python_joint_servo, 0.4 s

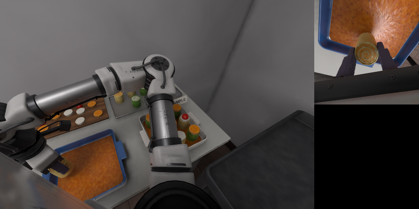R joints -21 108 -79 125 -69 89 -24, 259 372 93, 0 0 -100, -15 -99 0, 42. Torso joints 595. Base. Head 22 45. Camera 245 31 509, 66 26 -71, 37 -93 0
arm.servo_j([-0.362, 1.880, -1.370, 2.189, -1.200, 1.550, -0.416])
arm.gripper.move(0.042)
torso.move(0.595)
base.move(0.000, 0.000, 0.000)
head.move(0.384, 0.786)

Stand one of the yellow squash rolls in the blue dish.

arm.servo_j([-0.394, 1.868, -1.371, 2.192, -1.209, 1.552, -0.381])
arm.gripper.move(0.040)
